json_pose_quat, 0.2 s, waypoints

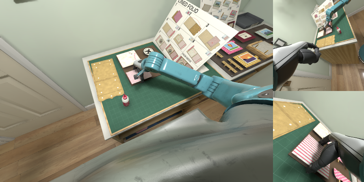R 504 -208 29, 4 0 -100, 100 1 4, 95, tips 15 -9 124, 21 101 126, 4 100 125. L 380 340 295, 0 0 -100, -58 82 0, 0, tips 32 -78 94, 29 -110 121, 5 -40 64. Base. Camera 135 -28 531, 46 -21 -86, -41 -91 0
{"right": {"position": [0.504, -0.208, 0.029], "rotation": [0.014, 0.703, 0.711, 0.014], "gripper": 0.095, "thumb": [0.015, -0.009, 0.124], "index": [0.021, 0.101, 0.126], "middle": [0.004, 0.100, 0.125]}, "left": {"position": [0.380, 0.340, 0.295], "rotation": [0.001, 0.302, -0.953, 0.002], "gripper": 0.000, "thumb": [0.032, -0.078, 0.094], "index": [0.029, -0.110, 0.121], "middle": [0.005, -0.040, 0.064]}, "base": [0.000, 0.000, 0.000]}

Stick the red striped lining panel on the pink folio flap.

{"right": {"position": [0.504, -0.208, 0.030], "rotation": [0.014, 0.701, 0.713, 0.020], "gripper": 0.080, "thumb": [0.015, -0.006, 0.124], "index": [0.021, 0.103, 0.124], "middle": [0.004, 0.097, 0.125]}}
